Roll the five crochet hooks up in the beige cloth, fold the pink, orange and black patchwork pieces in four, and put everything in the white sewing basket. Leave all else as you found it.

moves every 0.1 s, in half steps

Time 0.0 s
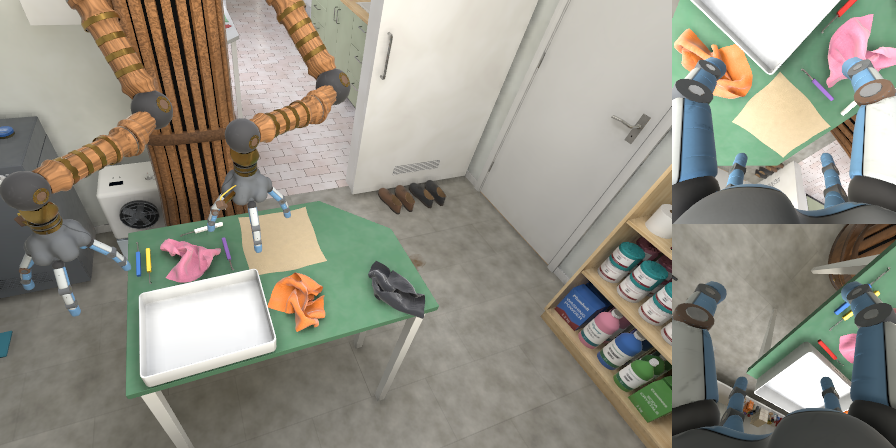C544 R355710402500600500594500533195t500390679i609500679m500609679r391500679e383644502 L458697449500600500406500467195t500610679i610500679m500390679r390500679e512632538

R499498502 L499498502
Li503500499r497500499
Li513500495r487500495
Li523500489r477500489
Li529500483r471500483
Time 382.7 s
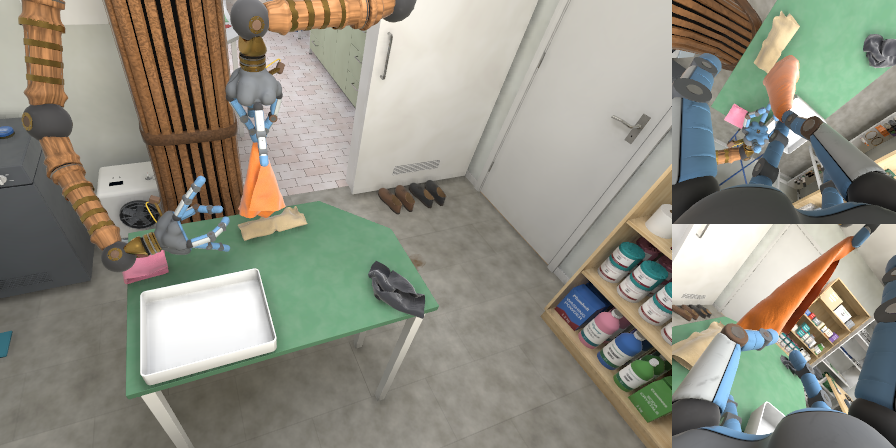C544 R436698452585488552552499415030t500475679i646500658m500525679r356500660e320649484 L463639471500600500596500530000t500510682i615500677m497496681r377500675e547565531

R500492500 L492498508500470500500
R499492498 L494498508500470500500e500506500
R499494498 L494498508500472500500e499502498
R499494498 L494498508500474500500
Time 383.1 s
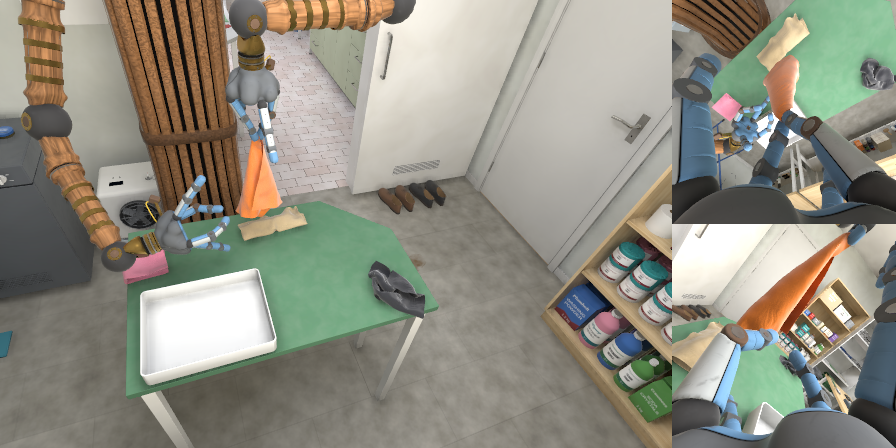C544 R436696451585488552552500415030t500475679i646500658m500525679r356500660e320649483 L462639472500600500587500550000t500510682i615500677m496496681r377500675e547567532

R500492500501500498500 L496500507500474500500
R500494500 L496498507500480500500
R500496500500500500500 L497498505500488500500
hold
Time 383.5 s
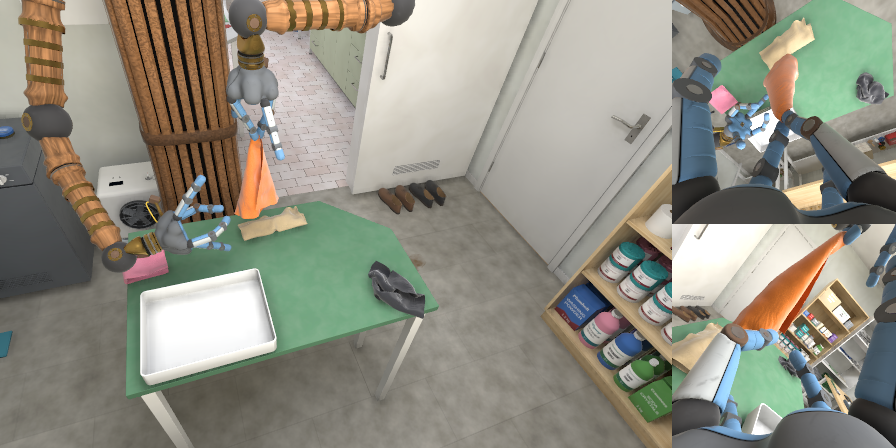C544 R437696450585488552552500415030t500475679i646500658m500525679r356500660e320649483 L461639473500600500579500561000t500510682i615500677m496496681r377500675e547568532

hold
L497498503
hold
hold
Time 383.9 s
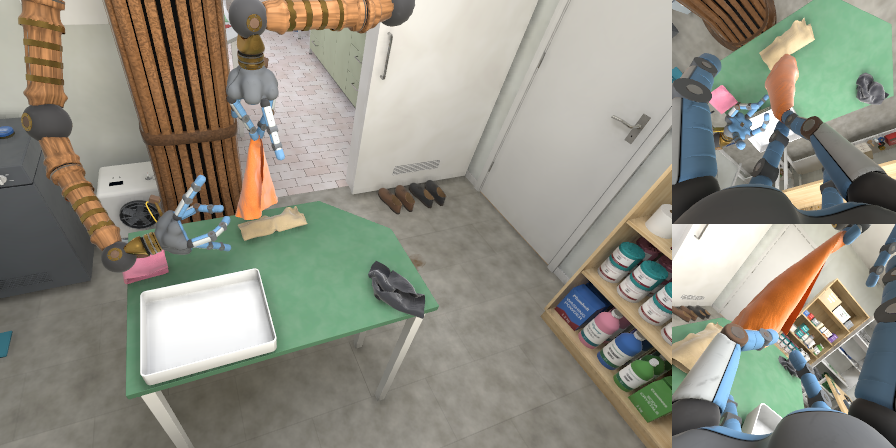C544 R437696450585488552552500415030t500475679i646500658m500525679r356500660e320649483 L461639473500600500579500561000t500510682i615500677m496496681r377500675e547568532

hold
hold
hold
hold
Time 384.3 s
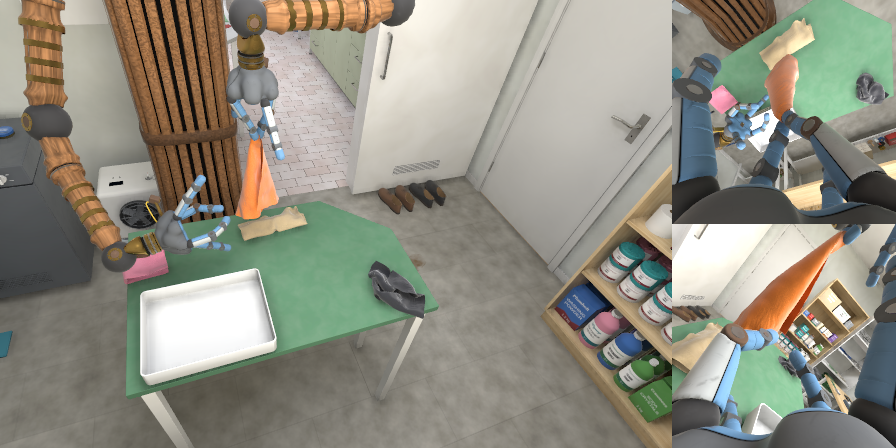C544 R437696450585488552552500415030t500475679i646500658m500525679r356500660e320649483 L461639473500600500580500561000t500510682i615500677m496496681r377500675e547568532

hold
hold
hold
hold
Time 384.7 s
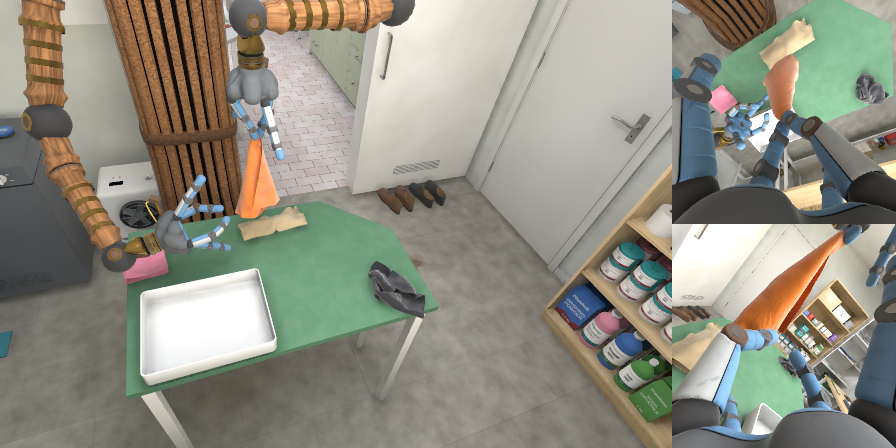C544 R437696450585488552552500415030t500475679i646500658m500525679r356500660e320649483 L461639473500600500580500561000t500510682i615500677m496496681r377500675e547568532

hold
hold
hold
hold
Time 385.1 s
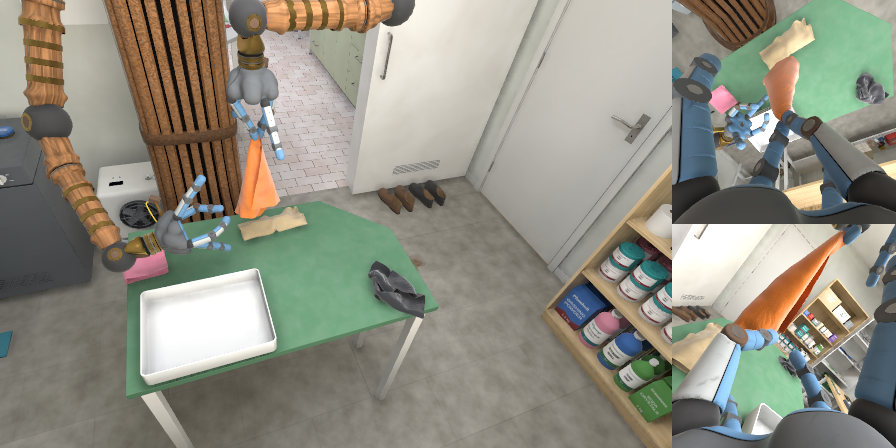C544 R437696450585488552552500415030t500475679i646500658m500525679r356500660e320649483 L461639473500600500580500561000t500510682i615500677m496496681r377500675e547568532

hold
hold
hold
hold
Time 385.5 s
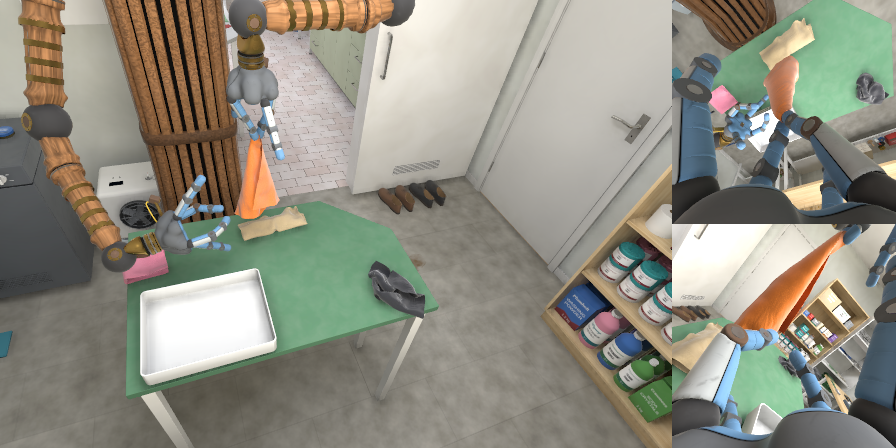C544 R437696450585488552552500415030t500475679i646500658m500525679r356500660e320649483 L461639473500600500580500561000t500510682i615500677m496496681r377500675e547568532

hold
hold
hold
hold
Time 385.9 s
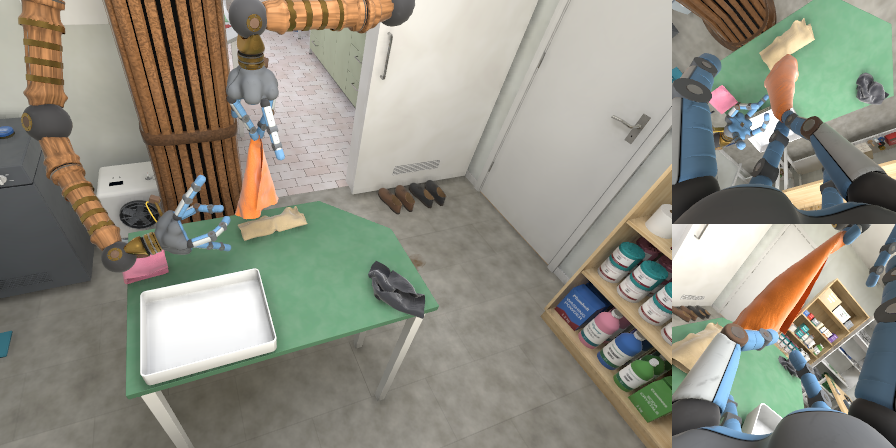C544 R437696450585488552552500415030t500475679i646500658m500525679r356500660e320649483 L461639473500600500580500561000t500510682i615500677m496496681r377500675e547568532

hold
hold
hold
hold
hold
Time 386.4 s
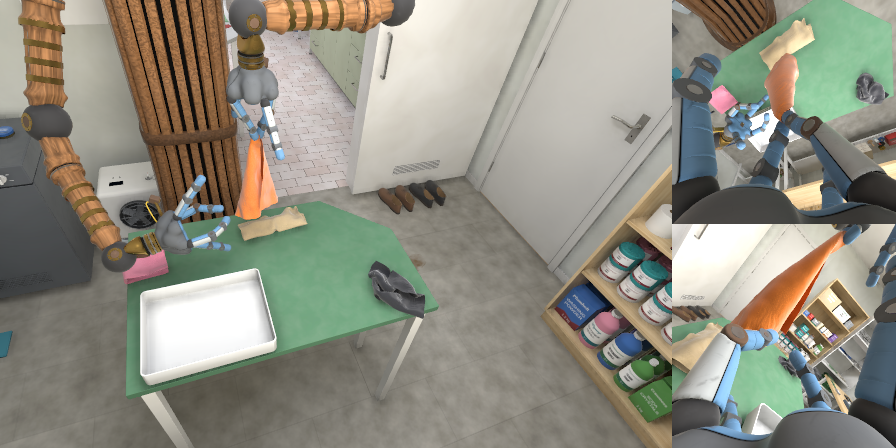C544 R437696450585488552552500415030t500475679i646500658m500525679r356500660e320649483 L461639473500600500580500561000t500510682i615500677m496496681r377500675e547568532

R503498503500498500500m500499500r498500498
R513498503500496500500t500504498i498500502m500493497r499500499
R526500503500494500500t500502500i501500500m500498500r498500498
R536500503500490500500t500504498i499500501m500494497
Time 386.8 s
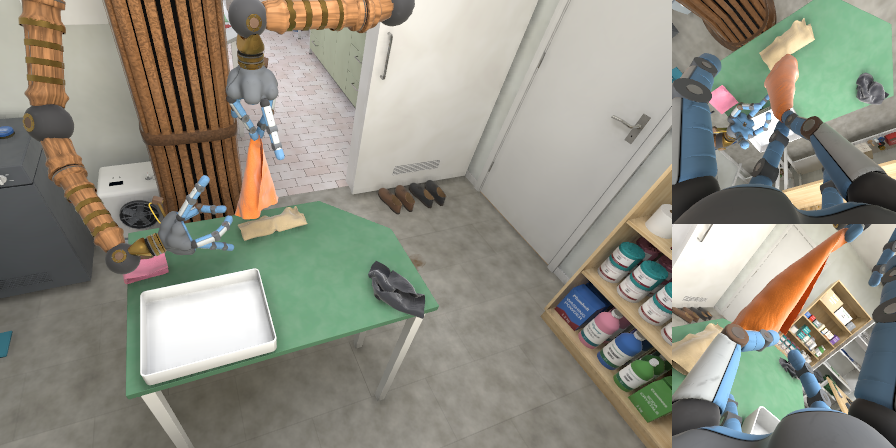C544 R439696450584488553554500416025t500477678i645500658m500522678r357500661e324647480 L461639473500600500580500561000t500510682i615500677m496496681r377500675e547568532

R542500503500488500500t500508496i495500505m500489494r501500501
R547498504500488500500t500501500i499500500m500499500r497500497
R547498506500490500500t500503499i500500499m500495498r499500499
R545498505498490501500t500506497i497500502m500491495r502500502
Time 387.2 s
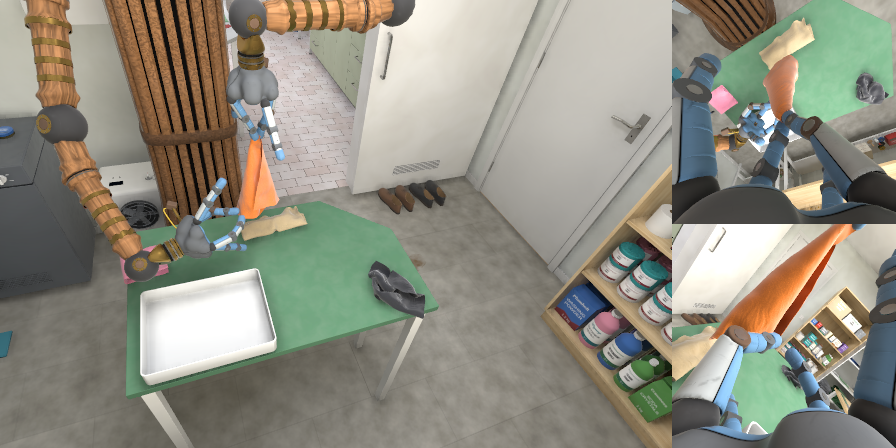C544 R448696451578487561561500421014t500482676i642500661m500516675r358500661e340642471 L461639473500600500580500561000t500510682i615500677m496496681r377500675e547568532

R539498506498492501500t500497502i504500497m500506503r495500496
R531496508500494500500r495500496
R522496513500496500500r495500495
R514494515i501500499
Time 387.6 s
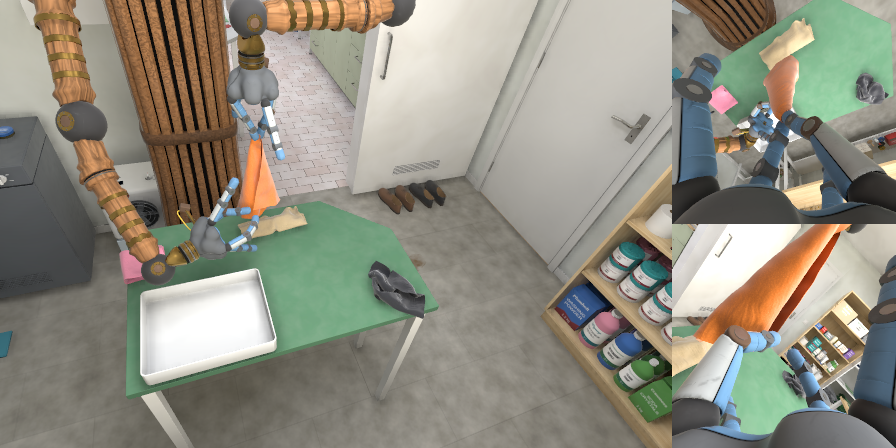C544 R458696452574487566566500425022t500479678i646500657m500521678r355500659e354637468 L462639473500600500580500561000t500510682i615500677m496496681r377500675e547568532

R508494514r498500498
R506494515r497500497
R506494515r497500497
R507496517r495500496
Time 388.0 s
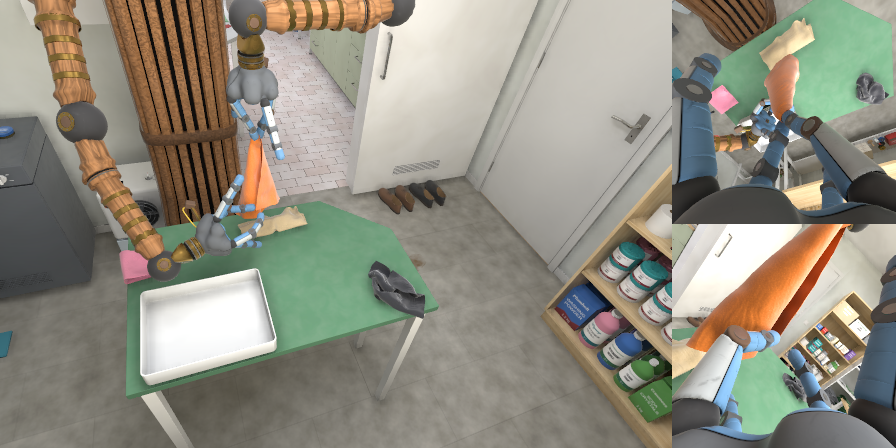C544 R460696455574488566566500425024t500478679i646500658m500522679r358500661e352639469 L461639473500600500580500561000t500510682i615500677m496496681r377500675e547568532

R509496516r497500497
R508496514
R506494515r495500496
R504494514r497500497
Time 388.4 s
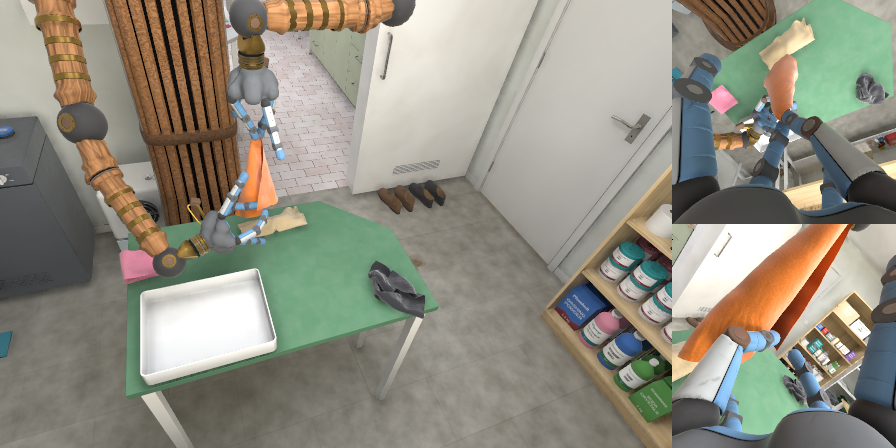C544 R463695458574488566566500425024t500478679i646500657m500522679r359500662e351640471 L462639473500600500580500561000t500510682i615500677m496496681r377500675e547568532

R503496510
R502496508r496500496
Rr497500497
Rr497500497
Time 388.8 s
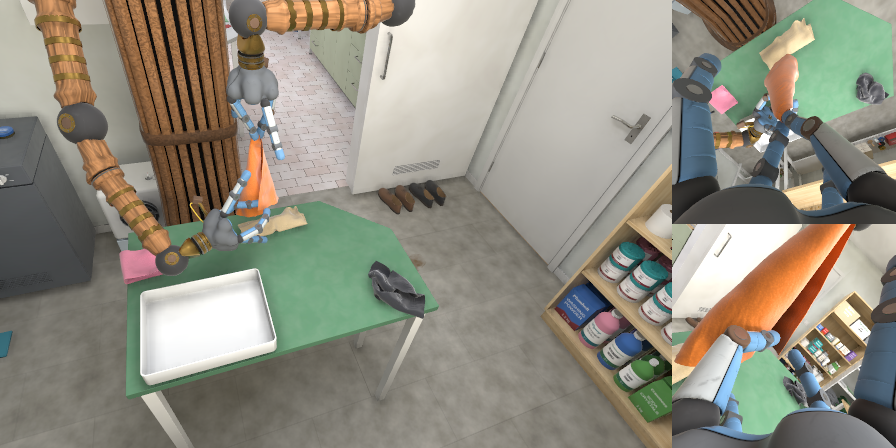C544 R464695459575488566566500425024t500478679i646500657m500522679r359500662e351640471 L461639473500600500580500561000t500510682i615500677m496496681r377500675e547568532

Rr497500497
Rr497500497
Rr497500497
Rr497500497
R495496503r497500497
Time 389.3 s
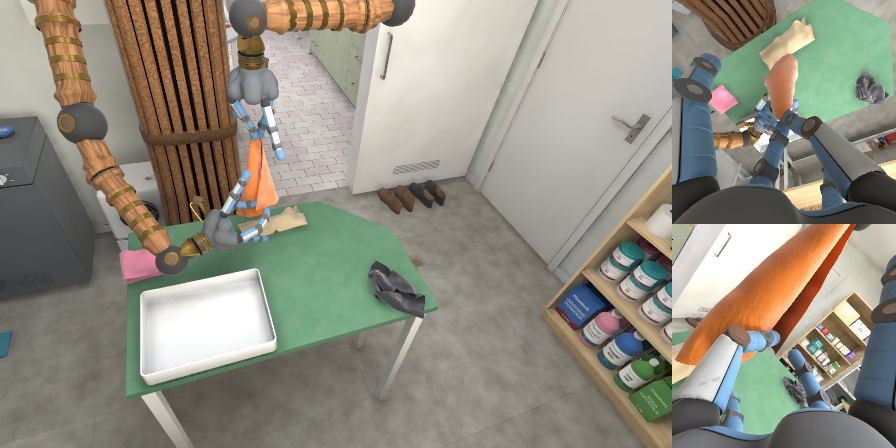C544 R464695459575488565566500425024t500478679i646500657m500522679r362500665e351640471 L462639473500600500580500561000t500510682i615500677m496496681r377500675e547568532

Rr496500496
R495496503
Rr494500495
hold
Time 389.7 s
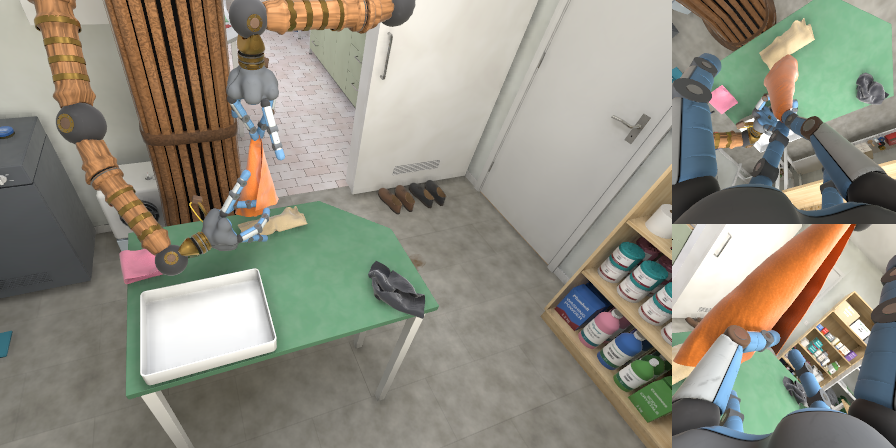C544 R464695459575488565566500425024t500478679i646500657m500522679r363500665e350641472 L462639473500600500580500561000t500510682i615500677m496496681r377500675e547568532

hold
Rr495500496
Rr495500496
R494496502t500505500m500496500r494500494
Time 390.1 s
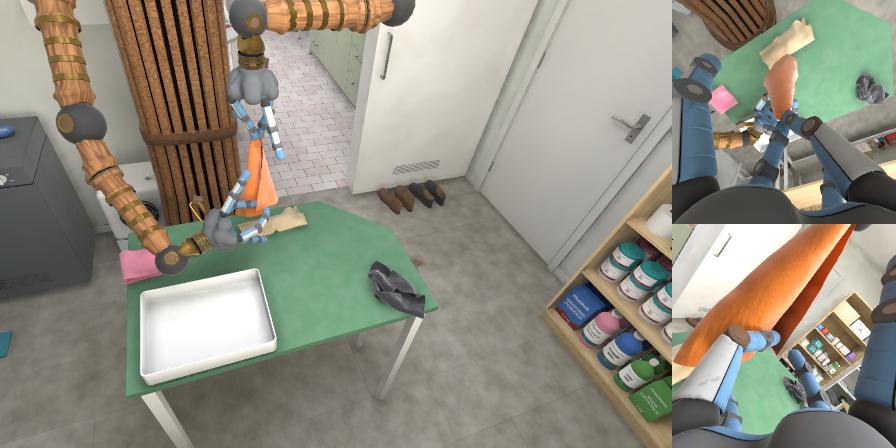C544 R464695459575488565566500425024t500478679i646500657m500522679r358500661e350641472 L462639473500600500580500561000t500510682i615500677m496496681r377500675e547568532

R490496503
R488498501m500495500
R486498502t500505500m500495500
R488498501t500505500m500495500
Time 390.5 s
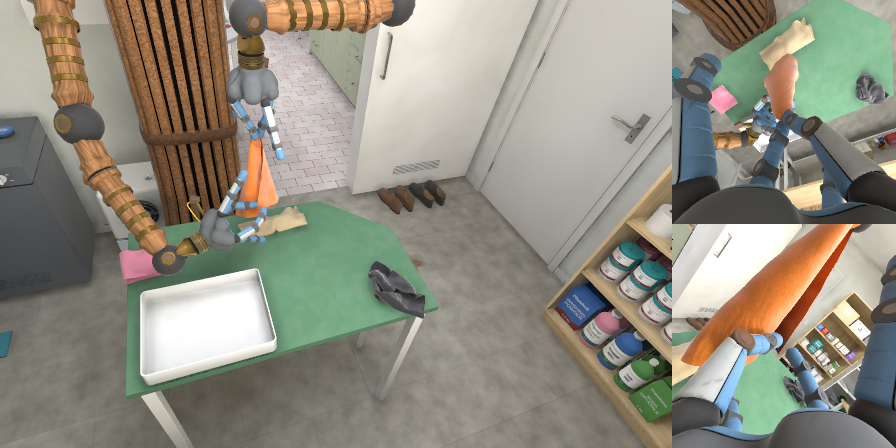C544 R462695459575488565566500425014t500484679i646500657m500517679r359500662e349641472 L462639473500600500580500561000t500510682i615500677m496496681r377500675e547568532

Rm500495500
Rt500505500m500495500
Rt500505500m500495500
Rt500505500m500494500
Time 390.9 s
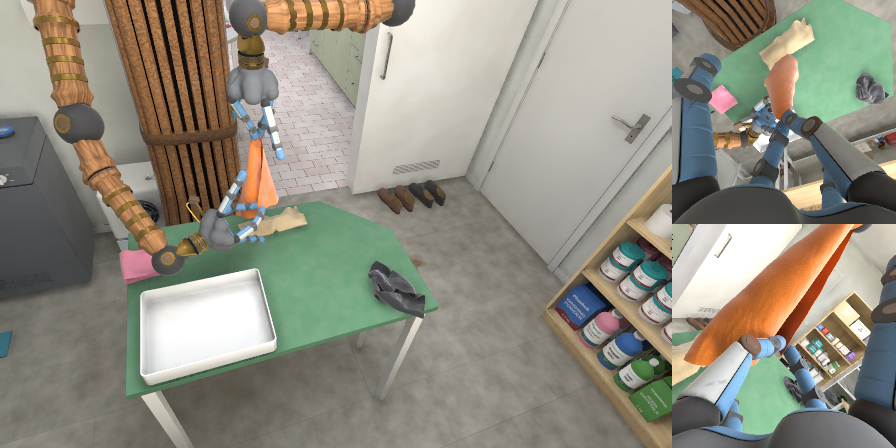C544 R462695459575488565566500425001t500491679i646500657m500511679r360500662e349641472 L462639473500600500580500561000t500510682i615500677m496496681r377500675e547568532

Rt500505500m500494500
Rt500505500m500493501
Rt500507500m500491500
Rt500508497i499500501m500489495
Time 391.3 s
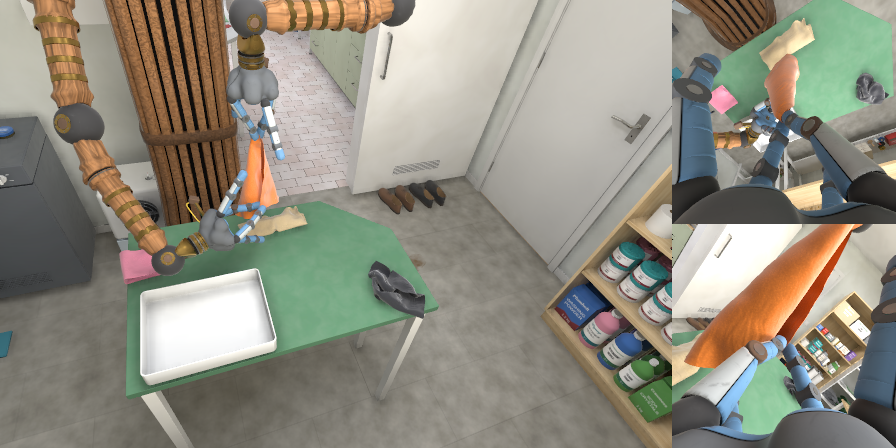C544 R462695459575488565566500425000t500492682i646500657m500510683r360500662e349641472 L462639473500600500580500561000t500510682i615500677m496496681r377500675e547568532

Rt500514491i495500504m500479489r498500498
Rt500519487i493500506m500469483r502500502
Rt500520487i492500506m500468482r505500504
Ri492500506r506500505
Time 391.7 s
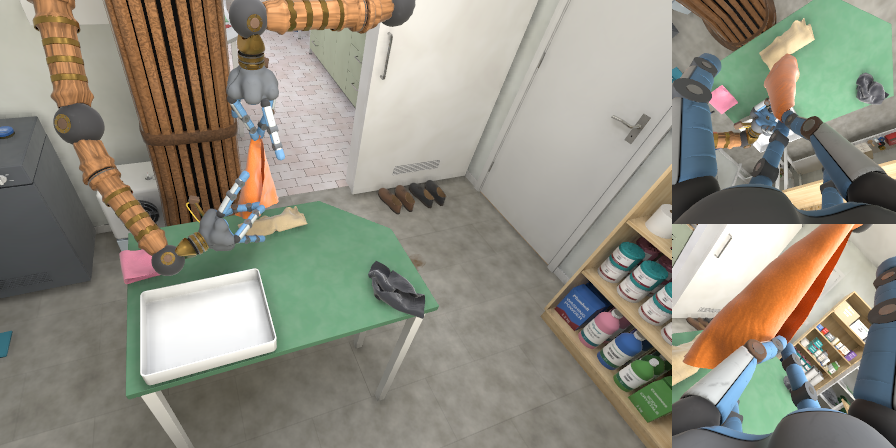C544 R462695459575488565566500425000t500492681i639500664m500506682r364500666e349641472 L462639473500600500580500561000t500510682i615500677m496496681r377500675e547568532

Ri492500506r506500505
Ri492500505r506500504
Ri492500505
Ri492500505r504500502
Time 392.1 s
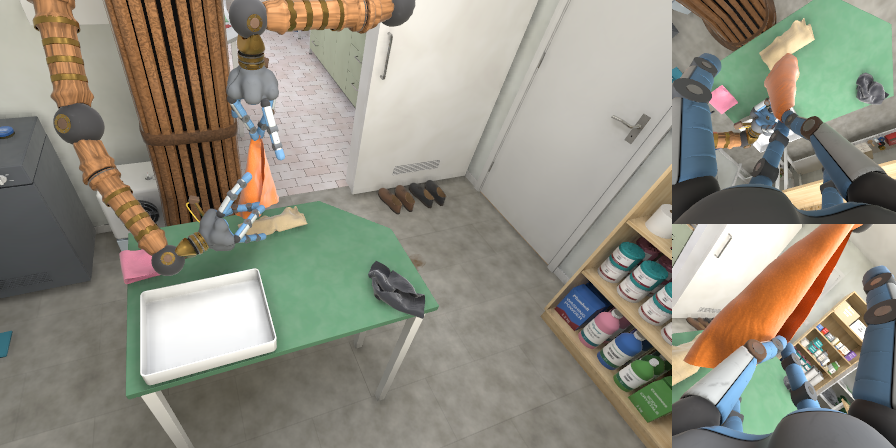C544 R462695459575488565566500425000t500492681i629500670m500506682r370500670e349641472 L462639473500600500580500561000t500510682i615500677m496496681r377500675e547568532

Ri492500505r505500503 L499500504500498500500
R499496502498500501500i491500505r505500503 L503502510500494500500
R505496503497500503500i492500504r506500503 L510506516500490500500
R509496504493500506500i494500503r504500502 L521512525500484500500
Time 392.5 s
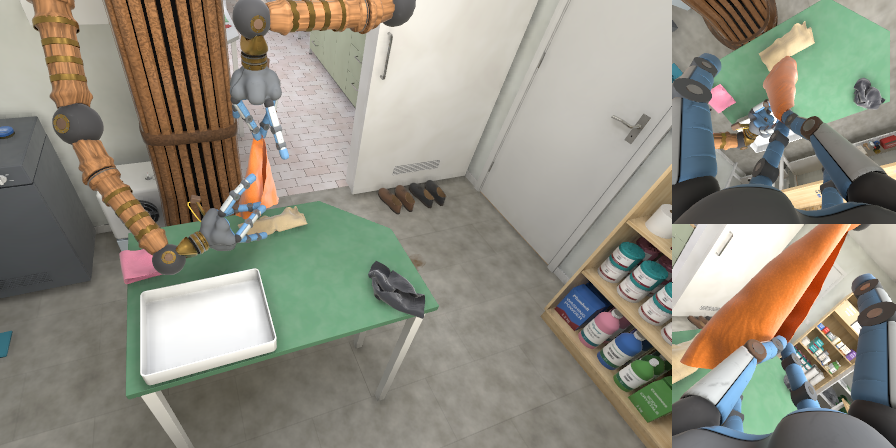C544 R463695459575490566566499425000t500492681i619500675m500506682r377500674e348641472 L464640475500600500576500565000t500510682i615500677m496496681r377500675e548569535

R511496503492500508500i495500502r503500502 L529516531500480500500
R511496503490502511500r504500502 L533518537500476500500
R513494503487502514500r503500501 L533518539500476500500
R514492505486504516500r501500500 L533518537501476498500e515506554
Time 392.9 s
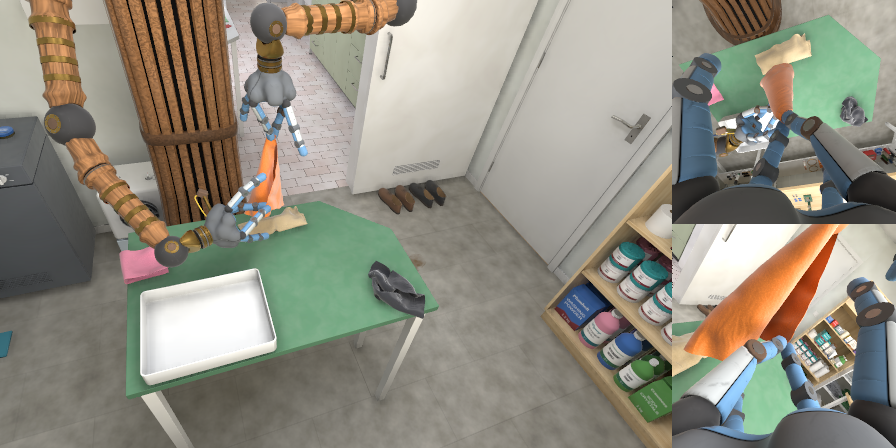C544 R466695459575500566566499425000t500492681i615500677m500506682r381500676e343642471 L471644482499600499565501576000t500510682i615500677m496496681r377500675e552573548

R514490505484506517500r501500500 L531518537501474498500e513506555
R512492505482506517500r503500501 L532518535500474500500e510510561
R512490505480506518500 L533518537500474500500
R515488508480508518500r503500501 L532516535500476500500
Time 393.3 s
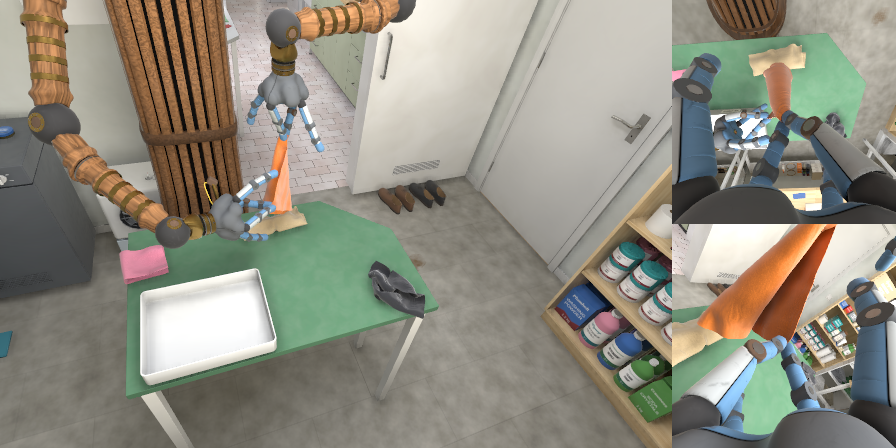C544 R470694460577522560562497422000t500492681i615500677m500506682r384500677e334641470 L479649491500600500547501588000t500510682i615500677m496496681r377500675e554574562

R515488510482508517500 L530516535502476499500
R515486510482506517500 L530516533501476498500
R513486511482506517500e481476468 L529516531499478498500
R513486511482508517500e484470463 L527516530500478500500
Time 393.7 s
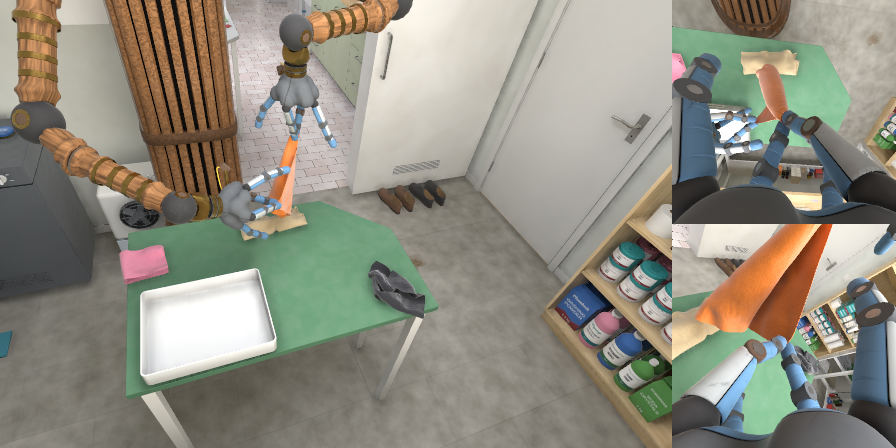C544 R474692462576540552558494419000t500492681i615500677m500506682r385500677e328638466 L486653498500600500531500595000t500510682i615500677m496496681r377500675e554577575

R513486511482508517500e490466461 L527514532500478500500
R514484513482508517500e499460457 L528514534500478500500
R516484514482508517500e507454450 L527514532500478500500
R517484516482506517500e517448448 L529514531501478498500
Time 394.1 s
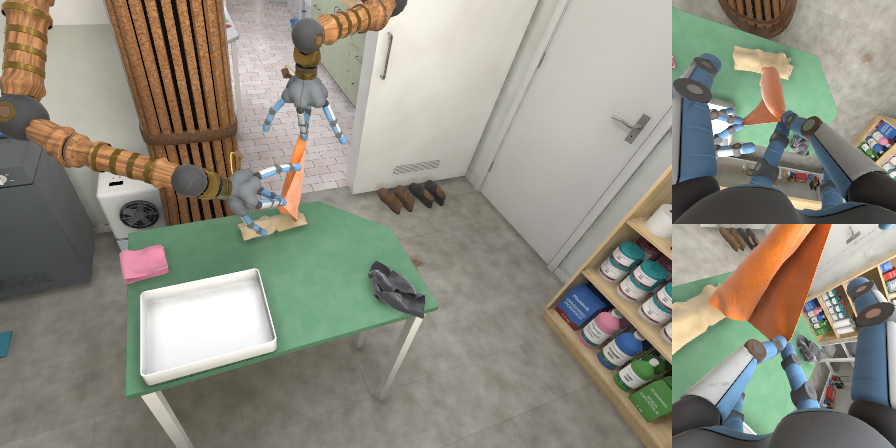C544 R478690464572556540555490417000t500492681i615500677m500506682r385500677e326630457 L493656504500600500515500599000t500510682i615500677m496496681r377500675e553579588

R517482516482506517500 L529516531501480498500
R517482516482506519500 L527516530500480500500
R518482520484508519500 L527514532500480500500
R518480520484508519500 L527514532499480498500
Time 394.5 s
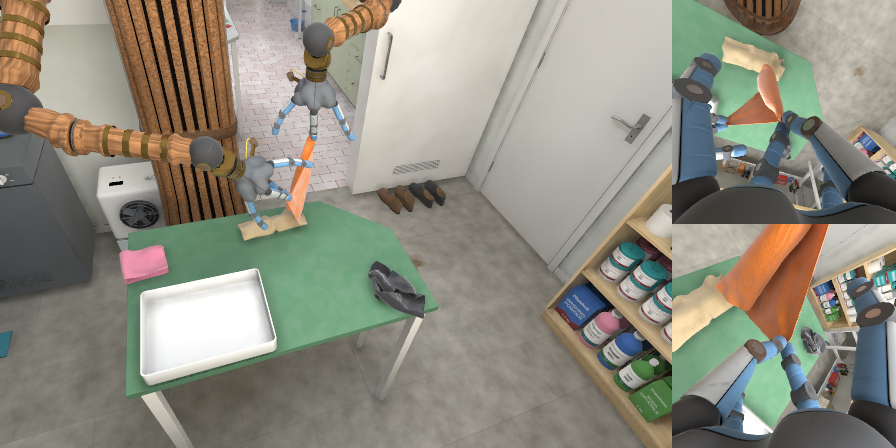C544 R482687467566569531552487416000t500492681i615500677m500505682r385500677e333619447 L499659510500600500501500600000t500510682i615500677m495496681r377500675e551580600

R518480520482508519500 L527514532499478498500
R520480520482506519500e561464479 L527514532500478500500
R520480521484506519500e566466482 L529514531500480500500
R520480521485508521500e572468489 L529516531500480500500
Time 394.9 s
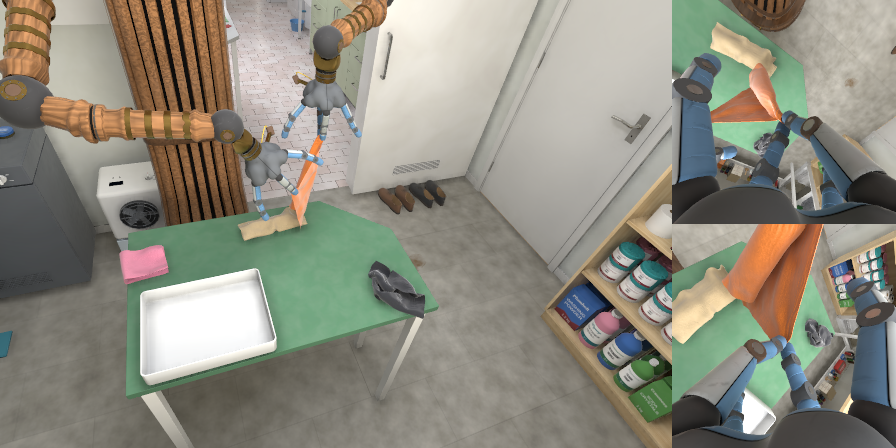C544 R486684471556581518550484415000t500491681i615500677m500505682r385500677e344611442 L506663517500600500485500599000t500510682i615500677m495496681r377500675e547581612

R521480525485508521500e579466493 L527516532500480500500
R523478525485506521500e584464498 L527514532499482498500e488488539
R524480527487506522500e588464503 L530514533499482498500e498466530
R524478527487508522500 L530516533500482500500e502450524
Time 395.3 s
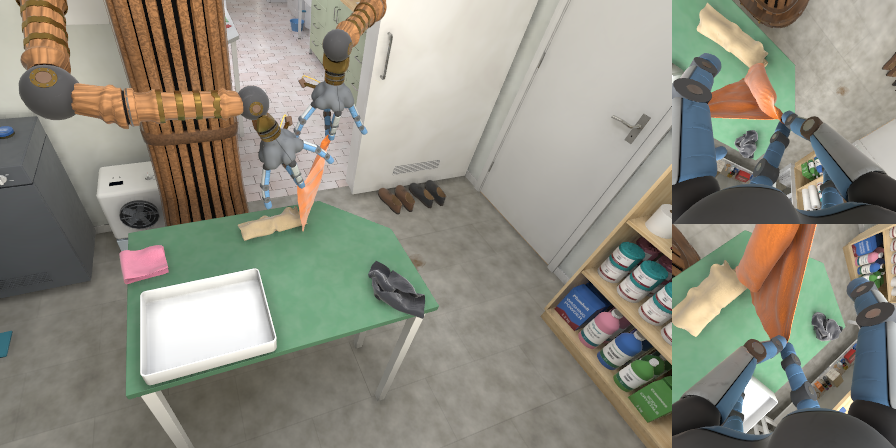C544 R491680475543590506549483414000t500491681i615500677m500505682r385500677e361604442 L513667524500600500471500596000t500509682i615500677m495496681r377500675e544578621

R524476527487506520500 L530516533500482500500e503446520
R525476531486506518500 L532516533500482500500e501450520
R525476533488504516500 L530516535500482500500e500450516
R525476533492504515500 L528514536500482500500e502448514
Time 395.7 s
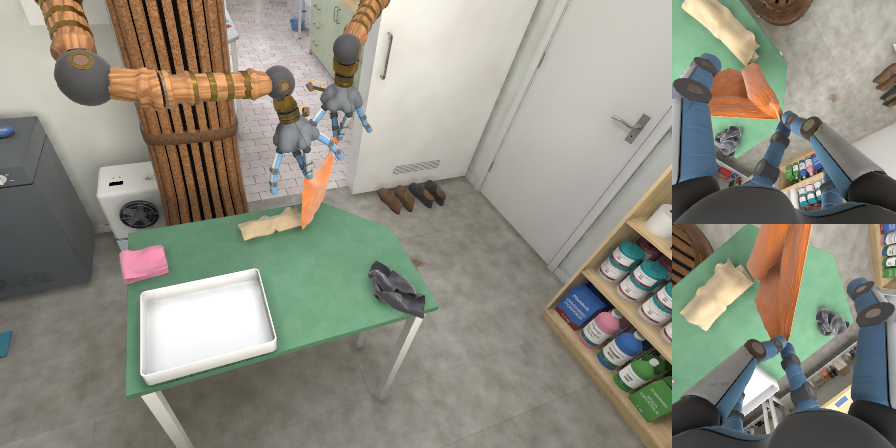C544 R498675482529596495547481414000t500491681i615500677m500505682r385500677e380596445 L521672532500600500457500590000t500509682i615500677m494496681r377500675e544567626

R520480528493504512500 L525512531500486500500e503452505
R514486521494502508500 L518508520500490500500e504466499
R507490511 L507502511e503480497
R499496504499500502500 L501500504499498498500e502492499
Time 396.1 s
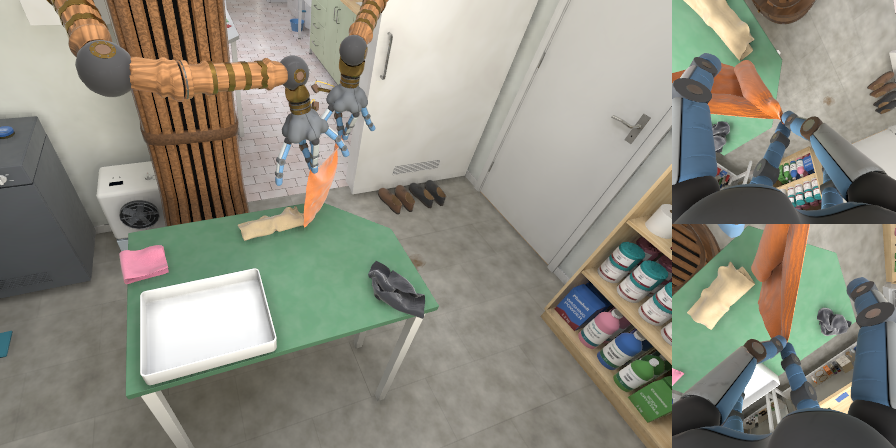C544 R501673486523597492547481414000t500491681i615500677m500505682r385500677e389592449 L525674535500600500451500587000t500509682i615500677m494496681r377500675e544559628

Le501500498
hold
hold
hold
hold
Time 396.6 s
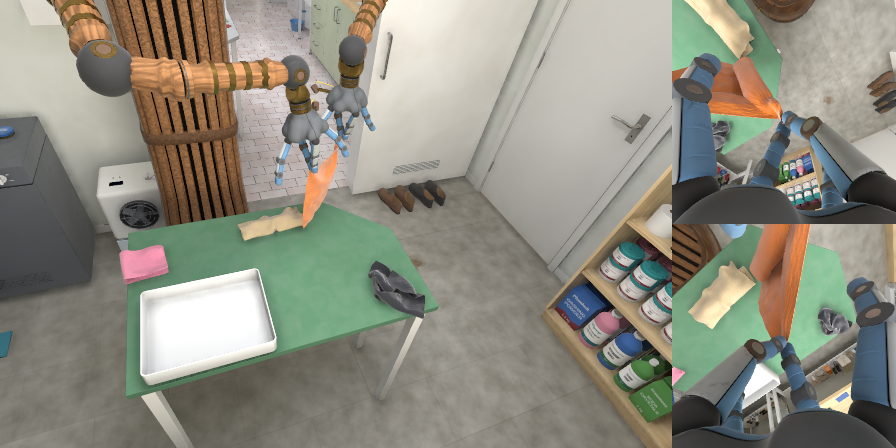C544 R501672486523597491547481414000t500491681i615500677m500505682r385500677e390592449 L525674535500600500451500587000t500509682i615500677m494496681r377500675e544559628

R498500501
hold
hold
hold
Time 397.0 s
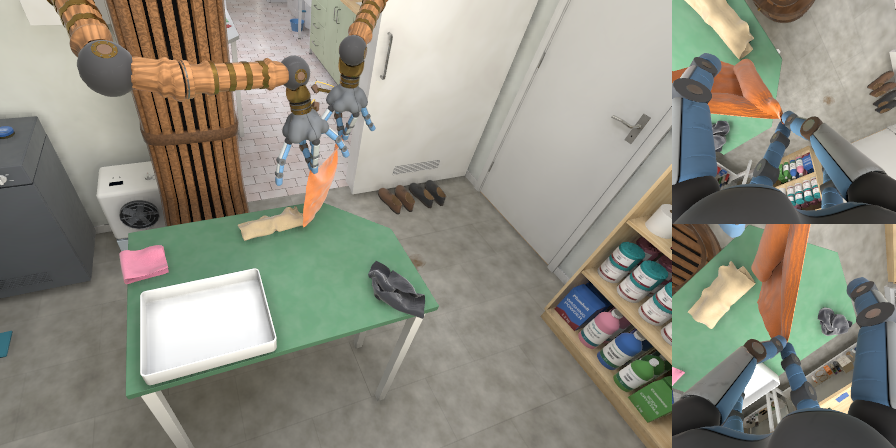C544 R501673486523597491547481414000t500491681i615500677m500505682r385500677e390592449 L525674535500600500451500587000t500509682i615500677m494496681r377500675e544559628

hold
hold
hold
hold
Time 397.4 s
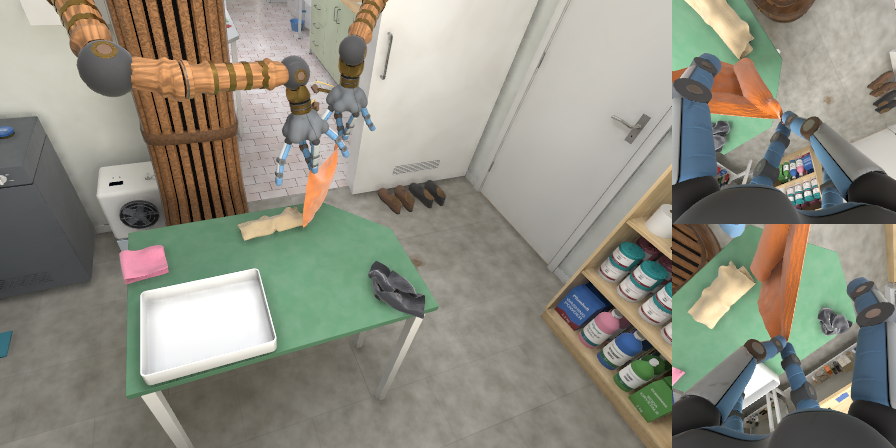C544 R501673486523597491547481414000t500491681i615500677m500505682r385500677e390592449 L525674535500600500451500587000t500509682i615500677m494496681r377500675e544559628

hold
hold
R496498501499502498500 L496498501498504501500e505484495
R496498501501504498500 L496498501498510501500e509472487
R496498501504506499500 L497498503496518501500e511456480
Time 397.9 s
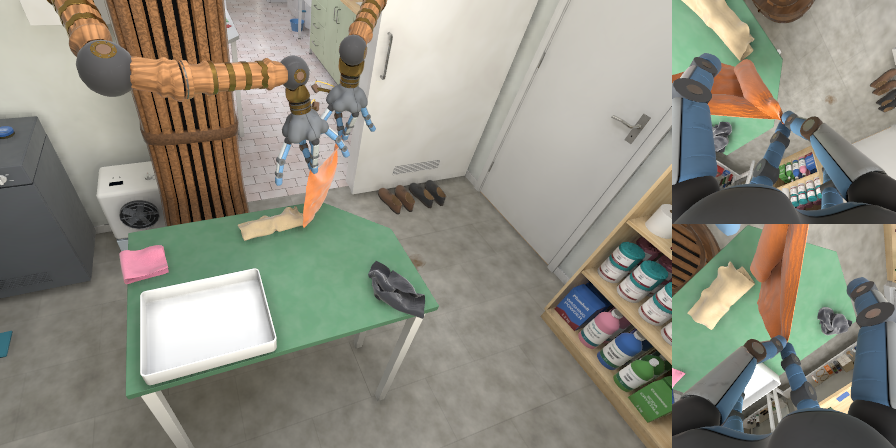C544 R501673486523597492546481413000t500491681i615500677m500505682r385500677e389592449 L525674535500600499454501589000t500509682i615500677m494496681r377500675e545556627

R498498501504508499500 L496498501494526502500
R498498501504510499500 L498496501492532500500
R496498501504510499500 L499496502492532500500
R496498501504512499500 L497498505492532500500
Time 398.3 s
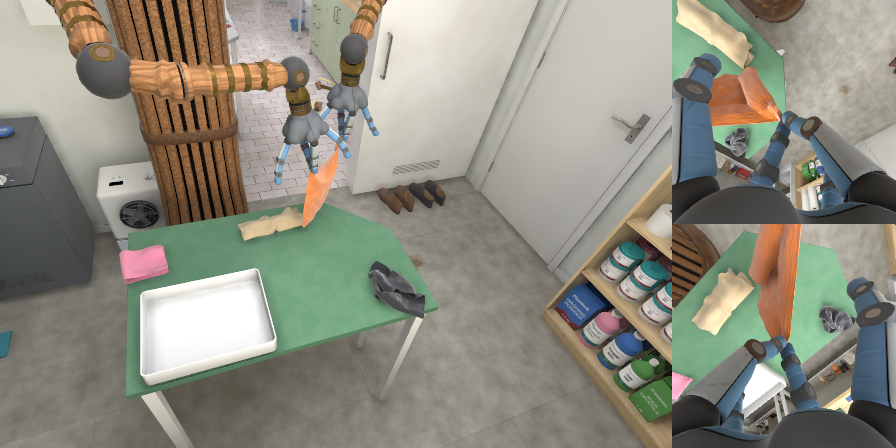C544 R501673485523597493540484410000t500491681i615500677m500505682r385500677e389593450 L525674535499600495472505596000t500509682i615500677m494496681r377500675e545549627

R496498501504512499500 L495498503492532502500
R496498501505510497500 L496498501492534502500e501476496
R496498499505510497500 L498498501492534500500
R496498499504510499500 L498498501491532498500
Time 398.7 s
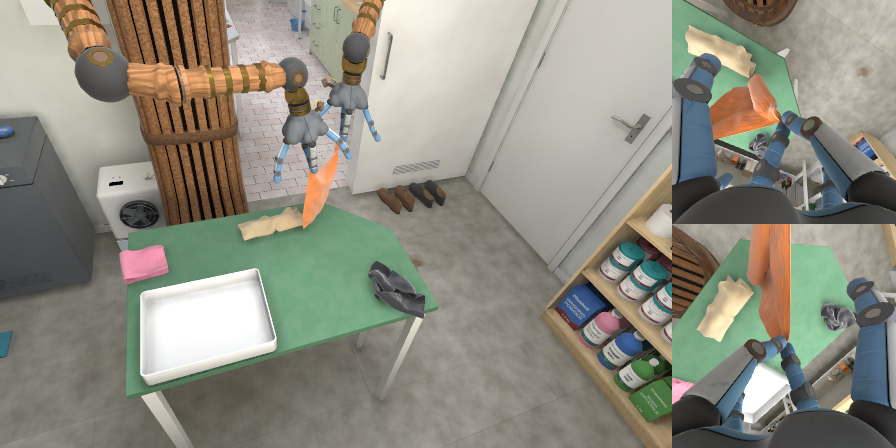C544 R501673486524597495533487406000t500491681i615500677m499505682r385500677e387596449 L525674535496599490497510599000t500509682i615500677m494496681r377500675e545545627

R496498501504510499500 L497498503491532498500
R497498503504510499500 L497498505491532498500
R499498502504510499500 L497498503491532498500
R498498501504508499500 L499498502491532496500
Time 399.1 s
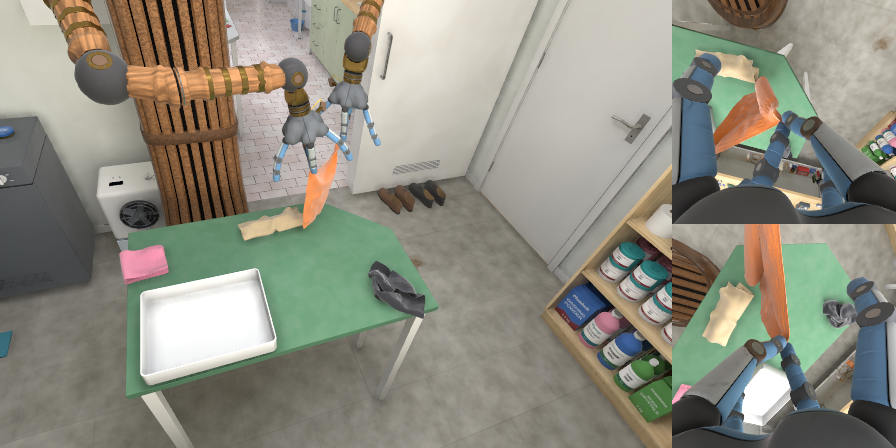C544 R501673485524597496524490404000t500491681i615500677m499505682r385500677e387597450 L525674535494598484524517595000t500510682i615500677m495496681r377500675e544541628

R496498501506508498500 L499498502491532496500
R496498501506510498500 L497498503489532497500
R496498501504510499500e505498503 L497498503489532497500
R496498501504508499500 L497498505491532496500
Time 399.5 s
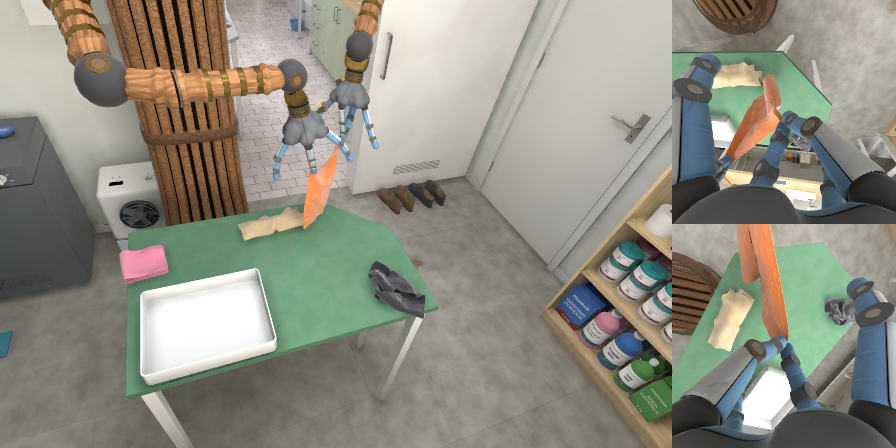C544 R501673485525597498517494402000t500492681i615500677m499505682r385500677e386598450 L525674535491597478547523585000t500510682i615500677m495496681r377500675e543537629

R498498501504508499500 L497498503491534496500e507470473
R496500501504506501500 L496500501493534496500
R496498501502504501500 L498498501494532493500
L496498501494532493500
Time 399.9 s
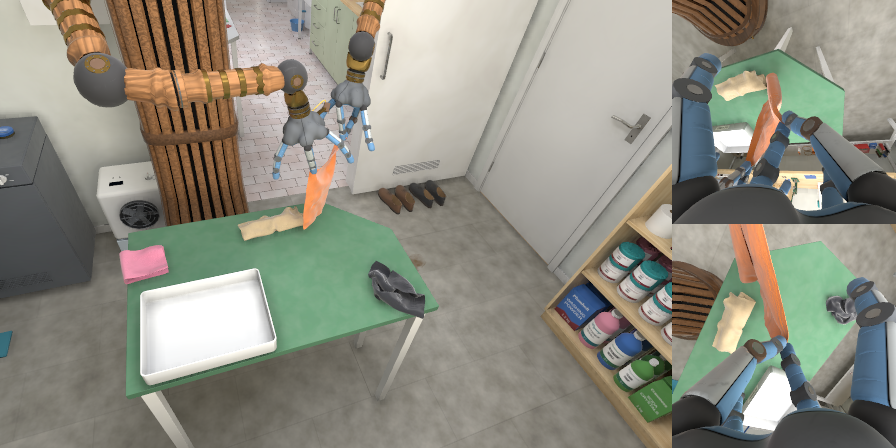C544 R501673485524597500513496401000t500492681i615500677m499505682r385500677e385599450 L525674535489596475568526569000t500510682i615500677m495496681r377500675e544531624

L497498503496532493500
L497498503498532492500e507492486
L496498501495532491500
L497498503495532491500
